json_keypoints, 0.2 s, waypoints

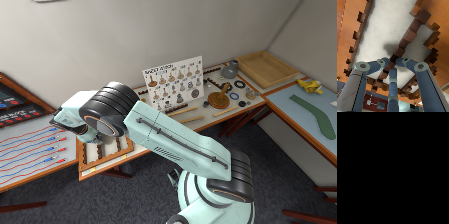R 434 431 42, 0 0 -100, -10 -99 0, 16, tips 0 -17 147, 13 8 146, -12 8 147. Base. Camera 34 176 693, 48 -27 -83, -48 -88 0
{"arm": {"points": [434.5, 431.4, 161.8, 436.1, 448.7, 41.8, 432.4, 413.1, 41.9], "thumb": [0.0, -17.5, 147.1], "index": [13.4, 7.9, 146.5], "middle": [-12.3, 8.1, 146.9]}, "base": [0.0, 0.0, 0.000]}

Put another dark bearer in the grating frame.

{"arm": {"points": [434.5, 431.4, 158.3, 435.3, 441.5, 38.3, 433.1, 420.3, 38.4], "thumb": [0.0, -10.6, 144.7], "index": [10.0, 3.5, 144.4], "middle": [-8.3, 2.3, 144.1]}}
